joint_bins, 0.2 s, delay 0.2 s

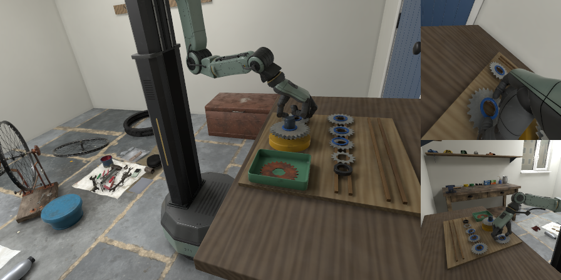R joints 26 -3 104 18 -69 -30, 523 -131 871, 0 0 -100, 100 5 0, 30, tips 22 22 129, 22 90 130, 8 53 88, -13 48 78. Torso joints 766. Base. Camera 598 -1046 1298, -38 79 -48, 92 37 -12

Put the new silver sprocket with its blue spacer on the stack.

127 129 137 126 119 132 66 128 128 128 128 128 128 128 128 128 128 128 128 128 128 128 128
